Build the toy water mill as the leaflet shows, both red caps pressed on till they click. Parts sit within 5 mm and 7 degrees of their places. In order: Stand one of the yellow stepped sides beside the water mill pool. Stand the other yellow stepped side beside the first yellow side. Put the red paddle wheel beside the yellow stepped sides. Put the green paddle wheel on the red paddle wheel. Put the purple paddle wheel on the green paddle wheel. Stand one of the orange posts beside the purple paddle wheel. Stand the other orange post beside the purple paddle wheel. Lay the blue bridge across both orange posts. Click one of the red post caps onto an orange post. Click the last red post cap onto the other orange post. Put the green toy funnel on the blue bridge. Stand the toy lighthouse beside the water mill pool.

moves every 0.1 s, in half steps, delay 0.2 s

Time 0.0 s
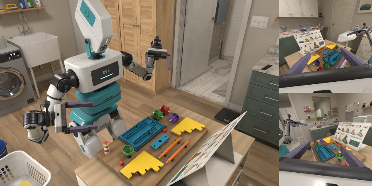C531 R444645444592517535530527408128e356691462 L526632547499528404401487498128e507683631

hold
B499500506
B496500521
B494500536
R501500503 L499500504 B493500542
R502500501 B494500534
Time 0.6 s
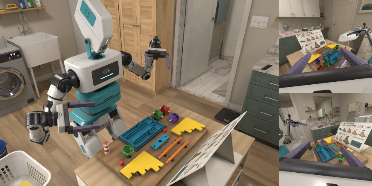C531 R449645447590517540535527410128e360691459 L525632554504528404401487492128e501683637

B497500517
R499500497 L501500496
L501500496
hold
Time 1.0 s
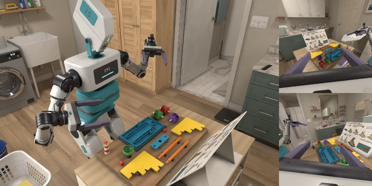C531 R455645450587517546541527413128e365691456 L523632562510527404402487485128e494683643

hold
hold
hold
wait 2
R509504499499502502500
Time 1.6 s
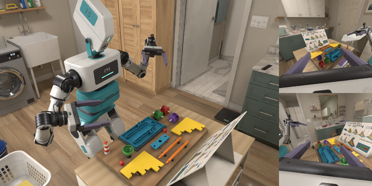C531 R455645450587517546541527413128e365691456 L523632562510528404402487486128e494683643

R523512495499506504460
R547524493497514509460
R567536490497522514460
R584548490496526518500
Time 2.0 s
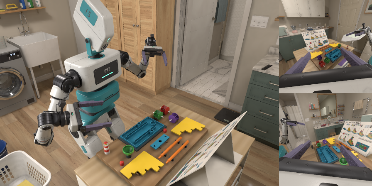C531 R460648449589521541535528410128e365690456 L523632562510528404402487486128e494683643

R592556492495530520460
R592560497495532521460e521490476
R590560502495532521462e538492471
R588560508495532521500e557498471
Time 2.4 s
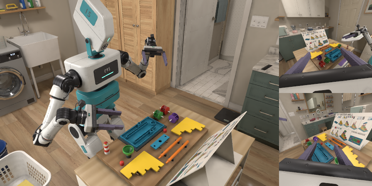C531 R480660447591536521511528405054e368688451 L523632562510528404402487486128e494683643

R584560515495532521500e581508482
R581558522495532520500e603518496
R578554530495532520500e619522511
R574552537495532521500e631518525
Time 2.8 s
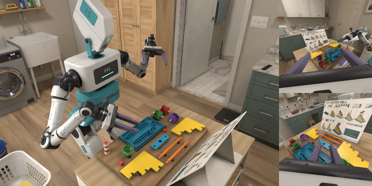C531 R499674450586551499484524404036e385690447 L523632562510528404402487486128e494683643

R570546542495532521500
R560534547495528520500e612484512
R549526547497522516500e593438465
R545524546497522516500e591414452
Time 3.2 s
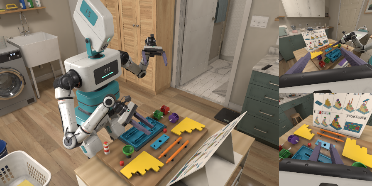C531 R514683459574563478460516410036e412691452 L523632562510528404402487486128e494683643

R548524555496526518500e617414487
R551520567495528520500e631426532
R544512567497524520500e617436552
R535506557499520515500e590442551
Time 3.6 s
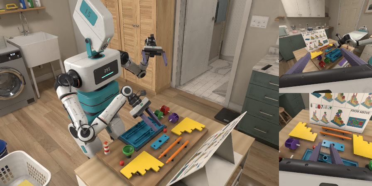C531 R525688471560570462441506419036e436673450 L523632562510528404402486486128e494683643

R521502537499512508500e554460534
R508500520499504504500e524478515
R502500507e508490503
R501500503502500501500
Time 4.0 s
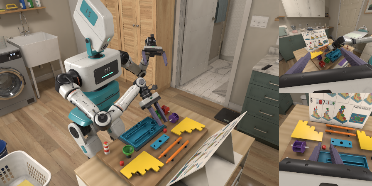C531 R530689480550574454432500426036e450664457 L523632562510528404402487486128e494683643

hold
hold
R501506498
R503514497e499492491
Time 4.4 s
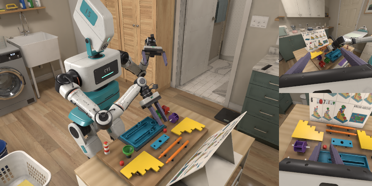C531 R530689481549574455432500426036e450663458 L523632562510528404402487486128e494683643

R506524494e498486487
R510532491e497484484
R512538491500498500500e496486486
R510536491e500486489
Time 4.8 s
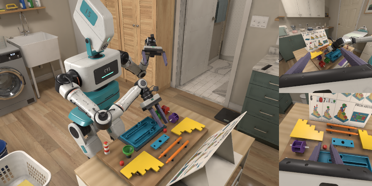C531 R531694479549574455432500426036e450661455 L523632562510528404402487486128e494683643

R509528493500500500500e499488491
R506520496e500490494
R503510499e502488494
Re502488494
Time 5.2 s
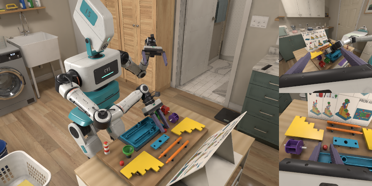C531 R533700478549574455433500426036e450659453 L523632562510528404402487486128e494683643

hold
hold
hold
R500500500500500500475
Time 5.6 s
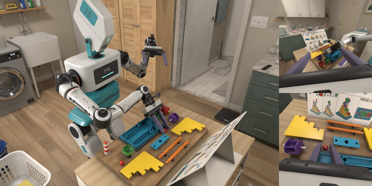C531 R533701478549574455433500426036e450657453 L523632562510528404402487486128e494683643

hold
hold
hold
hold
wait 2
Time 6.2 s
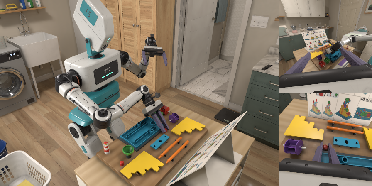C531 R533701478549574455433500426021e450657453 L523632562510528404402487486128e494683643

hold
R500496500e501490496
R501492498500498500500e503480492
R503488499500490500500e498470482
R504484499500482500500e491462471
R505486498502474501500e482458462
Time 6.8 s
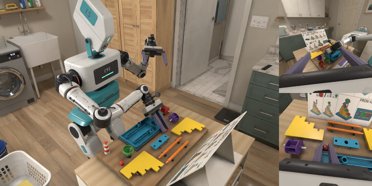C531 R534700477550574455434500425021e450653451 L523632562510527404402487486128e494683643

R506490496502466501500e470470458
R508492496500462500500
R508496496500462500500
R508498496500462500500
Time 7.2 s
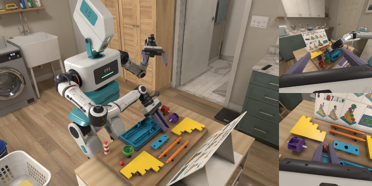C531 R535697477559574467452500412021e444647442 L523631562510527404402487486128e494683643

R508498496500462500500
R508500496502462501500
R508502496502462501500
R508504496500464500500
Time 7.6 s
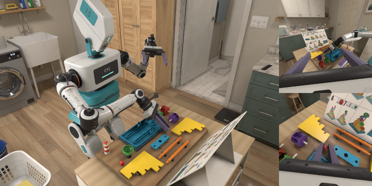C531 R537696476565574485479499402021e436645435 L523632562510527404402487486128e494683643

R505508498500466500500
R503514497500476500500
R503516497501484498500
R500516500
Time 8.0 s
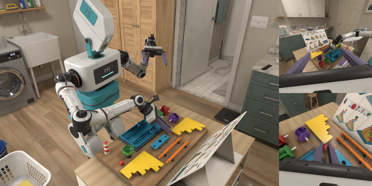C531 R538698475567574503505499400021e430644431 L523632562510527404402487486128e494683643

R500512500500498500500
hold
hold
hold
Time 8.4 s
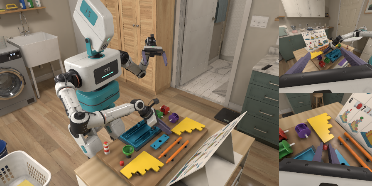C531 R538701475567574507510500401021e430646431 L523632562510528404402487486128e494683643

R500500500500500500511
hold
hold
hold
hold
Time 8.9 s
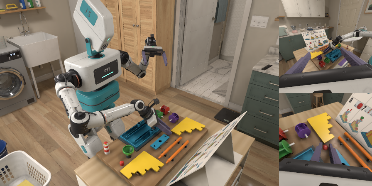C531 R538701475567574507510500401032e430646431 L523632562510528404402487486128e494683643

R497494501
R496488501
R498480499500496500500
R502474501501490498540
R516474503503482497540
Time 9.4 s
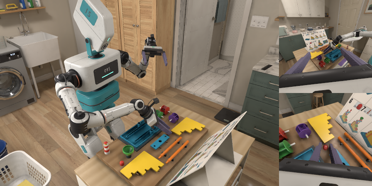C531 R538699475567574507511500401032e429644430 L523632562510528404402487486128e494683643

R530480504503474497540
R540486508502466494540
R542488508503464492540
R542488508505462493531
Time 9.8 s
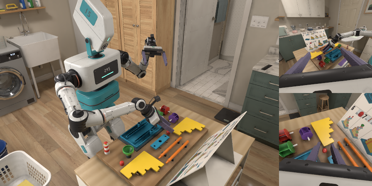C531 R542694476566572519526501404065e431642431 L523632562510528404402487486128e494683643

R540490508503462492500
R536490506503462492500
R532490505503464492500
R528490504502466494500
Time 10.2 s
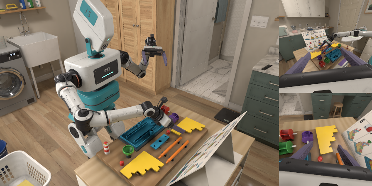C531 R551692478562568539553501415104e437646436 L523632562510528404402487486128e494683643

R524492504502470494500
R516494503502480494500
R508498501499490496500
R503498499499496497500
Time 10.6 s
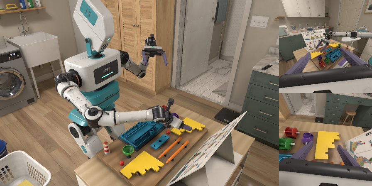C531 R557690479553565555572501430104e447647445 L523632562510528404402487486128e494683643

hold
hold
R503506499499500502500
R504514501
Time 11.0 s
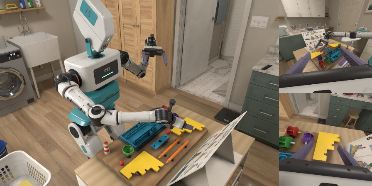C531 R558689479552564557574500433104e447647445 L523632562510528404402487486128e494683643

R507524509
R511534510
R513538511
R511534512
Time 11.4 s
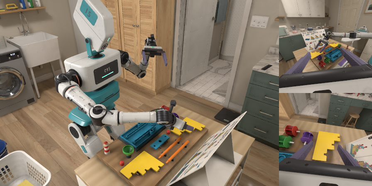C531 R559693480551564557574500433104e450649448 L523632562510528404402487486128e494683643

R507526509
R506520506
hold
R502502501
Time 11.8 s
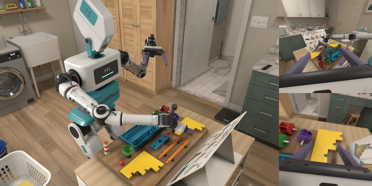C531 R561700482551564557574500433104e452651452 L523632562510528404402487486128e494683643

hold
R500500500500500500480
hold
hold
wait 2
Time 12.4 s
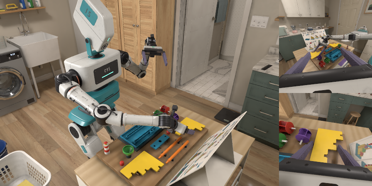C531 R561701482551564557574500433096e452651452 L523632562510528404402487486128e494683643

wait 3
R500496500
R498490499
R496478494497500497500
R491468484496498492500 L500502494502502501460
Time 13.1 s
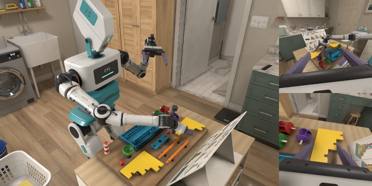C531 R561700482551565557574500433095e452651452 L523632562510528404402487486128e494683643

R478458467492496487500 L504510478506506502460
R465452456487494478500 L510516459509512505460
R456450450482492472500 L515522433513520507460
R454454452482490472500 L518524419516524508460
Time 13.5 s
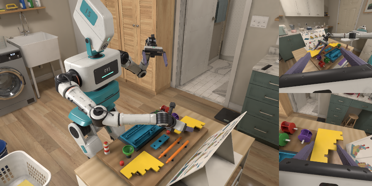C531 R558693477556564554575490434095e443650442 L524633558506530405402486489110e497679645

R460464464485492478500 L517520428516520510460
R469472479489494483500 L514510443513516507460
R476474485490494486500 L510504453509514505471e538406520
R476474485490494486500 L510504455509512505500e532396518
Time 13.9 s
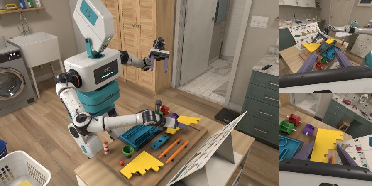C531 R548684468564559549574468441095e429649432 L527638542488541410402479503055e509661649

R478478490492496487500 L510502459507510505500e532418501
R483484494495498490500 L511498468505508504500
R486486497494498492500 L511496474503506503500
R485484495494496492500 L509496474505506504500
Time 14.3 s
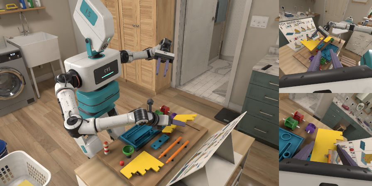C531 R543679465569555547572456446095e422650428 L529639533478547414404475511036e517644649

R484486497494496492500 L506500470506508502500
R484486497494498492500 L506498470506508502500
R482484496493498489500 L508498467507510505500
R469470497488494481500 L516494444513516507500
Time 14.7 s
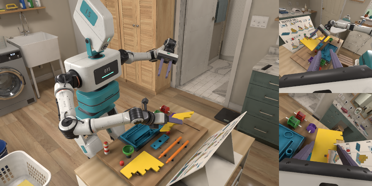C531 R540676465571553546570449450095e417649426 L531638527472549418405473516036e525649637

R455456501482492474500 L521490416518524510500
R446450508481492470500 L522488404519528511500
R445450519481490470500 L523488406520528509500
R451454525483490475500 L521490418518524509500
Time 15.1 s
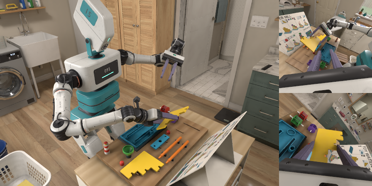C531 R532668464578546543562433459095e405649423 L535637513457555429411464526036e537646607

R459462526485492478500 L519492428516520508500
R465468526486494480500 L518494438513518505500
R470472523491496484500 L514496450509514503500
R479480518493496489500 L510498465508510503500
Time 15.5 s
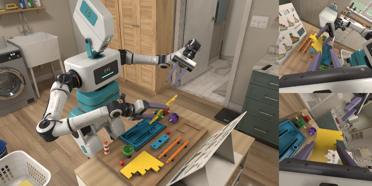C531 R522659470583536542550418472095e394648421 L539635496440560447420453537036e538632578

R490490509 L508500484
R499496504499498497500
L504500499
R500500500
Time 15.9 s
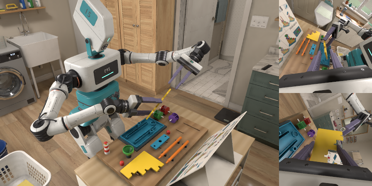C531 R518655473584533542545414477095e391647421 L540634489436561454423450540036e534624568

hold
hold
L496504499
L491508495
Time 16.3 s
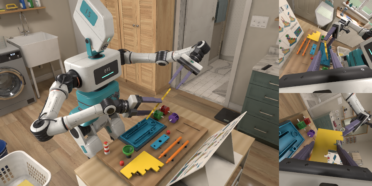C531 R518655473584532543545413477095e391647421 L540634489436562454423450540036e534624568

L481516489499500502500
L471522481
L466530477
L464532475
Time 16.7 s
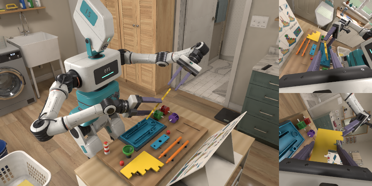C531 R518655473584532543545413477095e391647421 L537637488436561453423450540036e535629569

L468530476
L475524481
L485516488
L493508495498500499500
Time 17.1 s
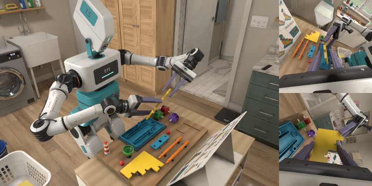C531 R518655473584532543545413477095e391647421 L530643482436561454423450540036e535636569

hold
L500500500
hold
L500498500500500500464
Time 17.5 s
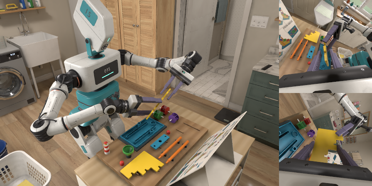C531 R518655473584532543545413477095e391647421 L529645481436561453423450540036e535637570

hold
L500500500
hold
hold
hold
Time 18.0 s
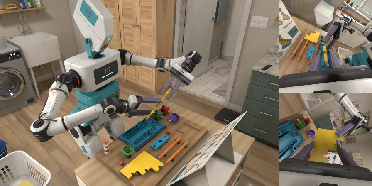C531 R518655473584532543545413477095e391647421 L529645481436561453423450540010e535637570

hold
hold
R500500500500502500518
hold
hold
